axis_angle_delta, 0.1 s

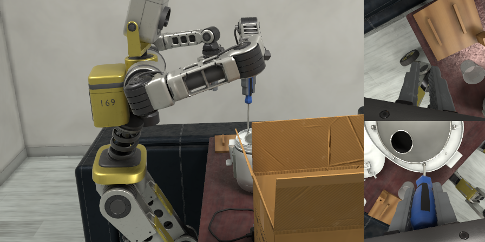R 380 40 324, -3 1 -100, -73 -68 1, 24. L 291 391 243, -1 0 -100, 69 -73 0, 15. Base. Camera 128 -1618 817, 1 94 -33, 100 -4 -7

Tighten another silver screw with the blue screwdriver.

right position: 0.1 0.0 0.0; rotation: 0.05 -0.02 1.00 28.6; gripper: 0.0
left position: 0.0 0.0 0.0
base: 0.0 0.0 0.0
